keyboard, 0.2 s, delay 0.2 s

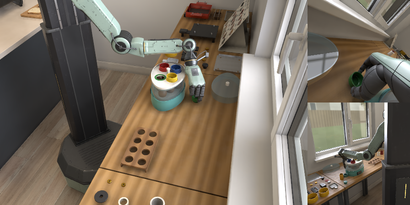R 213 923 1189, -1 100 0, 21 0 -98, 29, tips 19 23 148, 20 90 149, 8 53 85, -13 49 76. Base. Camera 957, -1 63 78, 100 1 0

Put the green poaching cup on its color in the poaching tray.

> r2 x15 middle 0 0 -3 ring 0 1 -2
